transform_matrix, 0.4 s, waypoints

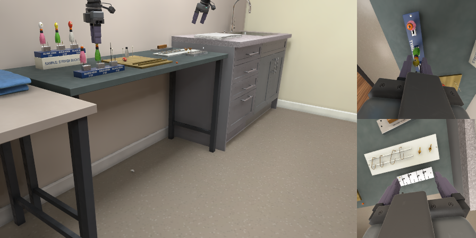R 256 -451 1043, 34 0 -94, 0 -100 0, 94. L 176 489 970, 0 1 -100, 95 -31 -1, 27. Base. Camera -908 1319 1099, 56 -75 -35, -80 -60 3
right matrix: 0.939 -0.003 0.343 0.256 -0.004 -1.000 0.000 -0.451 0.343 -0.001 -0.939 1.043; gripper: 0.094
left matrix: 0.310 0.951 -0.005 0.176 0.951 -0.310 0.007 0.489 0.006 -0.007 -1.000 0.970; gripper: 0.027
base: 0.000 0.000 0.000

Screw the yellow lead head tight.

right matrix: 0.939 -0.003 0.343 0.256 -0.004 -1.000 0.000 -0.450 0.343 -0.001 -0.939 1.043
left matrix: 0.312 0.950 -0.005 0.176 0.950 -0.312 0.007 0.489 0.006 -0.007 -1.000 0.970; gripper: 0.000
